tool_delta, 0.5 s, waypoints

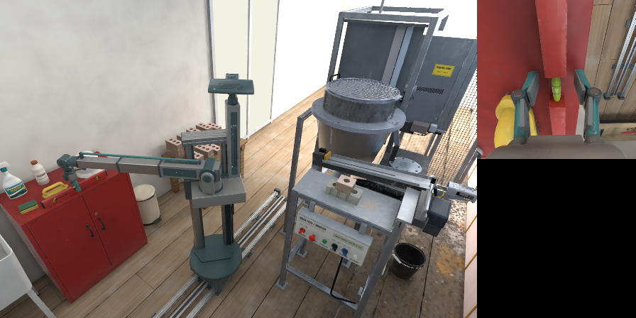R -1146 1200 1469, 0 100 0, 80 0 -60, 52. Base. Camera 2127, 0 55 84, 100 0 0

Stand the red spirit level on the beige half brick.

R500500501501499500460 B500500500
